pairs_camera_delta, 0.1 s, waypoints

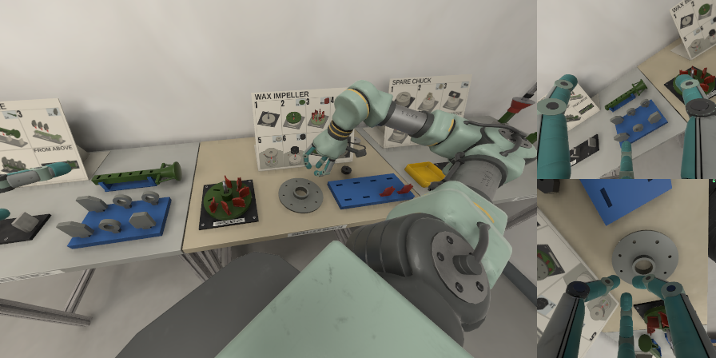R 156 -39 598, -18 56 81, -72 48 -50, 21, tips 0 -19 147, 16 9 146, -16 9 146. L -377 -11 248, -3 -38 92, 100 -2 2, 142, tips 0 82 147, 71 -41 147, -71 -41 147. Base. Head -40 46. Camera 519, 0 -70 -72

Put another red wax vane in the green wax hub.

R: position x=+100 y=+6 z=+1 rotation rx=-11.3 ry=+19.8 rz=+30.7 grip=-1 thumb thumb_x=+0 thumb_y=+0 thumb_z=+0 index index_x=+0 index_y=+0 index_z=-1 middle middle_x=+1 middle_y=+0 middle_z=+0 | L: position x=+0 y=+0 z=+0 rotation rx=+0.1 ry=+0.0 rz=+0.0 | base forward=+0 left=+0 turn_left=+0.0 | head pan=+0.3 tilt=+0.0
